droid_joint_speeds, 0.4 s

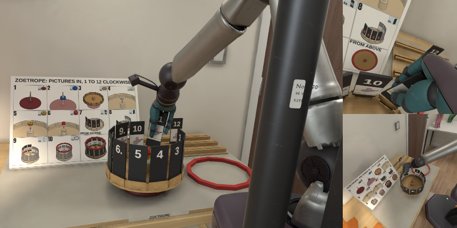R joints -35 28 3 102 -53 22 86, 525 303 143, 2 15 -99, 100 -2 2, 0, tips 15 39 125, 21 55 126, 4 52 126, -12 50 122, -27 50 110. Torso joints 667. Base. Camera -407 314 460, 96 -7 -26, -5 -100 8

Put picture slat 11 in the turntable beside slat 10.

[-0.05, 0.04, -0.07, 0.02, -0.07, -0.06, 0.09, 1.00, 0.000, 0.000, 0.000, 0.000, 0.000, 0.000, 0.000, 0.000, 0.000, 0.002, 0.003, 0.001, 0.000, 0.000, 0.000, 0.000, 0.000, 0.000, 0.000]
